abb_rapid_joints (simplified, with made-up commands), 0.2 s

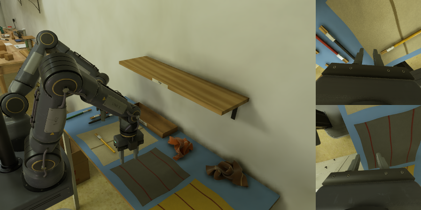R joints 18 10 7 121 -28 49 -73, 349 -299 122, 0 1 -100, 99 -17 0, 50. L joints 2 41 23 101 -43 55 6, 460 105 78, 0 -1 -100, -65 -76 1, 29. Torso joints 523. Base. Camera -74 -911 784, 60 64 -48, 75 -66 6
T_ROB_R: MoveAbsJ [17.7,9.7,6.9,121.1,-27.7,48.8,-72.6], v10, fine, tool0;
T_ROB_R: g_MoveTo 50.0;
T_ROB_L: MoveAbsJ [1.5,41.5,22.9,101.0,-42.7,55.0,6.4], v10, fine, tool0;
T_ROB_L: g_MoveTo 28.5;
Set_torso [522.9];
Set_base [0.0,0.0,0.0];

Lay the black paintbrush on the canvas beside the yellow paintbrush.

T_ROB_L: MoveAbsJ [2.7,41.0,20.5,99.7,-41.3,54.3,11.0], v150, fine, tool0;
